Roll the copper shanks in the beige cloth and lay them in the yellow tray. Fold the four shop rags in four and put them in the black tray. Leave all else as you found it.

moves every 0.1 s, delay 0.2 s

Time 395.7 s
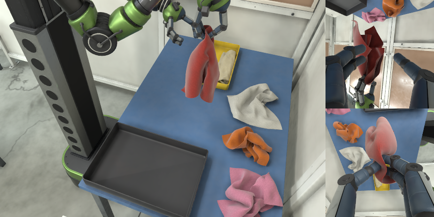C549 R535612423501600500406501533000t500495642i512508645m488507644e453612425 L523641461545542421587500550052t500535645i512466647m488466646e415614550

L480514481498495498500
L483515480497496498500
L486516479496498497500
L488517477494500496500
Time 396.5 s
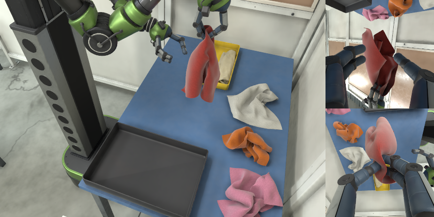C549 R536612423501600500406501533000t500495642i512508645m488507644e453612425 L513651448552533421583500555052t500535646i512466647m488466646e431616559

L499520473491503494500
L500519474492503495500
L500516477493502496500
L499513482495502497500
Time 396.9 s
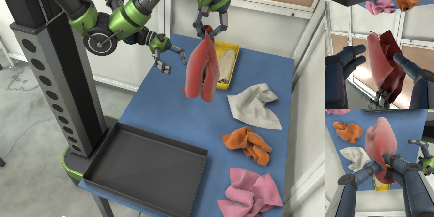C549 R536612423501600500406501533000t500495642i512508645m488507644e453612425 L513657440552521417585500553052t500535646i512466647m488466646e436618553

L498508489497501498500
hold
hold
hold
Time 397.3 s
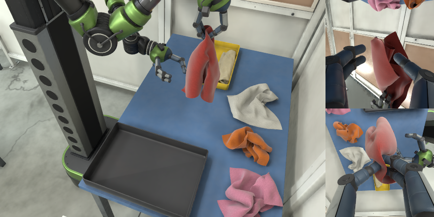C549 R536612423501600500406501533000t500495642i512508645m488507644e453612425 L513661434551515415586500551052t500535646i512466647m488466646e440621547

hold
hold
hold
L500499500
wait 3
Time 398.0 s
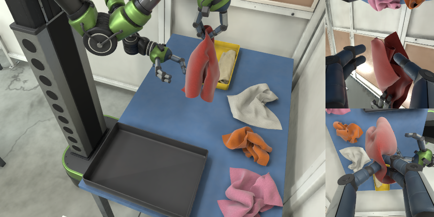C549 R535612423501600500406501533000t500495642i512508645m488507644e453612425 L513661434551515415586500551052t500535646i512466647m488466646e440621546

L500500497t500496500i500504500m500504500
L502501494i500503500m500502500
L505502488t500489498i500508499m500508499
L508503485499500500500t500497500i500502500m500502500
L509503482t500491498i500508499m500507499
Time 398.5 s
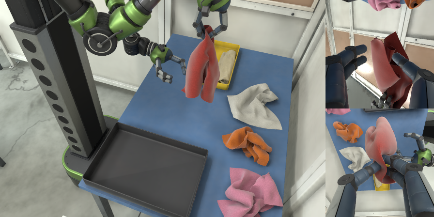C549 R535612423501600500406501533000t500495642i512508645m488507644e453612425 L514662433551514415586500551046t500532645i512469647m488468646e440621546

L510503481t500503501i500499501m500499501
L509503481
L509502481i500497500
L508502484m500499500
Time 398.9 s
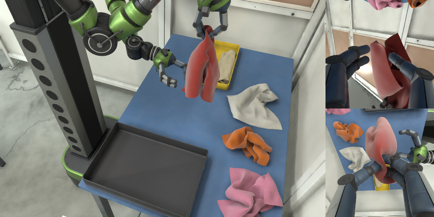C549 R536612423501600500406501533000t500495642i512508645m488507644e453612425 L517663427551514415586500551037t500527645i512473647m488472646e442622540

L506502487
hold
L501500496
hold
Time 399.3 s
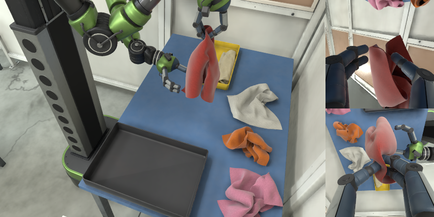C549 R535612423501600500406501533000t500495642i512508645m488507644e452612425 L520664422551514415586500551042t500530646i512471646m488471647e444623534

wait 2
Lt500495500i500505500m500505500
hold
Lt500495500m500505500
Lt500495500i500504500m500505500
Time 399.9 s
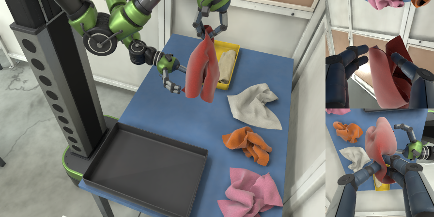C549 R535612423501600500406501533000t500495642i512508645m488507644e452612425 L520664421551514415586500551040t500529646i512472646m488472647e445623533

Lt500495500i500504500m500505500
Lt500495500i500504500m500505500
Lt500495500i500504500m500505500
Lt500495500i500504500m500505500
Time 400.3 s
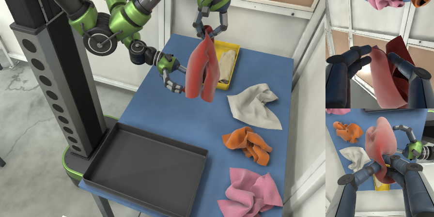C549 R535612423501600500406501533000t500495642i512508645m488507644e452612425 L520664421551514415586500551028t500523646i512478646m488478647e445623533

Lt500495500i500504500m500505500
Lt500495500i500504500m500505500
Lt500495500i500504500m500505500
Lt500495500i500504500m500505500
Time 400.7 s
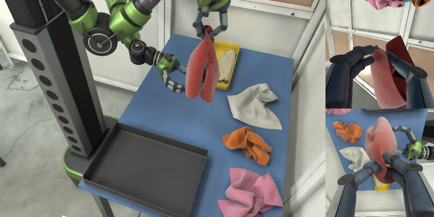C549 R535612423501600500406501533000t500495642i512508645m488507644e452612425 L520664421551514415586500551016t500517646i512482646m488484647e445623533

Lt500495500i500504500m500505500
Lt500495500i500504500m500505500
Lt500495500i500504500m500505500
Lt500495500i500505500m500505500
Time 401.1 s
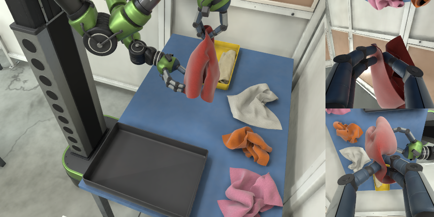C549 R535612423501600500406501533000t500495642i512508645m488507644e452612425 L520664421551514415586500551005t500511646i512487646m488489647e445623533

Lt500495500i500505500m500505500
Lt500495499i500505500m500506499
Lt500495499i500505500m500507499
Lt500497499i500506500
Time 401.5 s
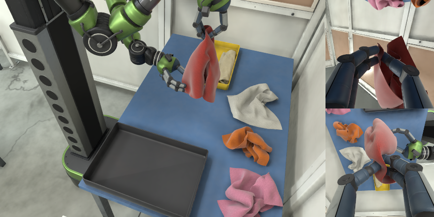C549 R535612423501600500406501533000t500495642i512508645m488507644e452612425 L520664421551514415586500551000t500506646i512491647m488493648e445623533

Li500507499m500503498
Lt500492497i500505498m500507497
Lt500483492i500511494m500514494
Lt500476486i500517490m500520490
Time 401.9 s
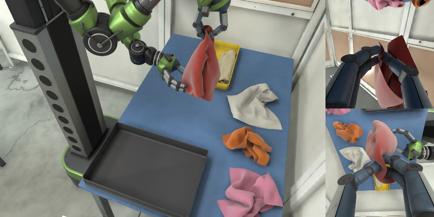C549 R535612423501600500406501533000t500495642i512508645m488507644e452612425 L520664421551514415586500551000t500507647i512494648m488494648e445623533

Lt500474484i500519489m500522488
hold
Lt500475485i500518491m500521489
hold
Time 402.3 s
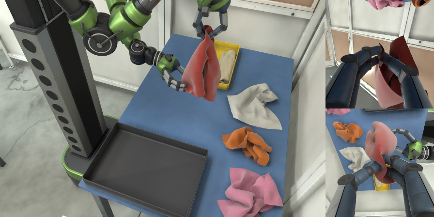C549 R535612423501600500406501533000t500495642i512508645m488507644e452612425 L520664421551514415586500551000t500505646i512495647m488495648e445623533

hold
hold
hold
hold
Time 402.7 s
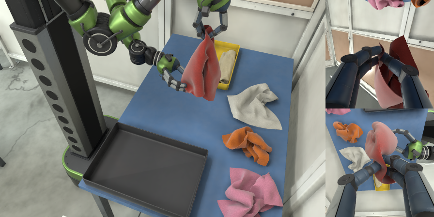C549 R535612423501600500406501533000t500495642i512508645m488507644e452612425 L520664421551514415586500551000t500505646i512495647m488495648e445623533

hold
hold
hold
hold
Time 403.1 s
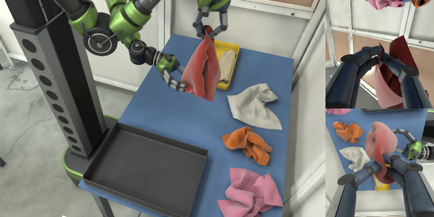C549 R535612423501600500406501533000t500495642i512508645m488507644e452612425 L520664421551514415586500551000t500505646i512495647m488495648e445623533

hold
hold
hold
hold
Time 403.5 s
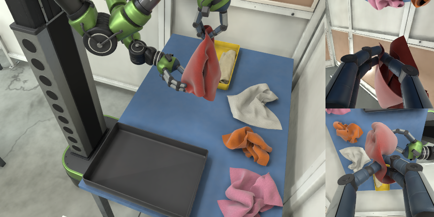C549 R535612423501600500406501533000t500495642i512508645m488507644e452612425 L520664421551514415586500551000t500505646i512495647m488495648e445623533

hold
hold
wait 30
R499501498501501499500 L501499503502500501500
R498503496501501497500 L502497506504499502500
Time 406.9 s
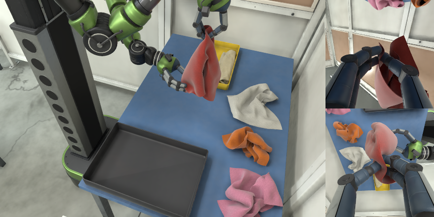C549 R535612423501600500406501533000t500495642i512508645m488507644e452612425 L520664421551514415586500551000t500505646i512495647m488495648e445623533

R498507493502502495500 L505495511506497504500
R497510491502503493500 L506493513508496506500
R497512489502503493500 L507493516510495507500
R497512488502503492500 L508492516511495508500
